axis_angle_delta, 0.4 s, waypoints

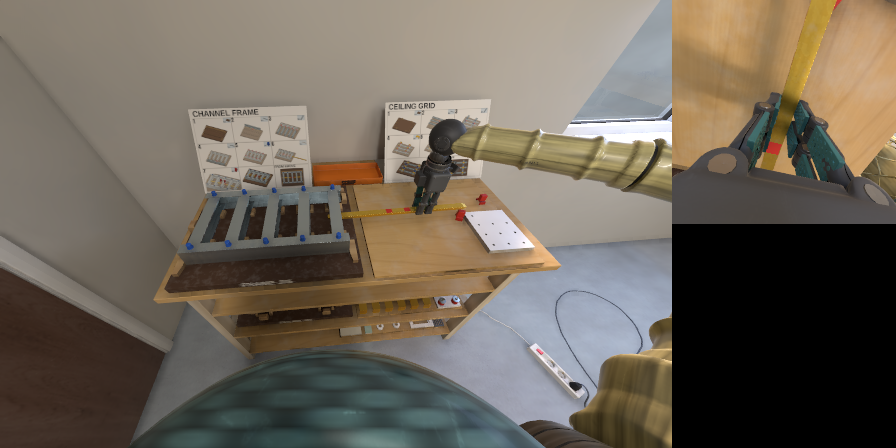R 681 -282 70, 1 -1 -100, -100 -10 -1, 20. Base. Head 0 46. Camera 131 -1 553, 70 0 -72, 0 -100 0

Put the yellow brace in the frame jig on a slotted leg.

position: -1.4 15.4 -0.3; rotation: 0.89 0.45 -0.05 1.1; gripper: 0.1
base: 0.0 0.0 0.0
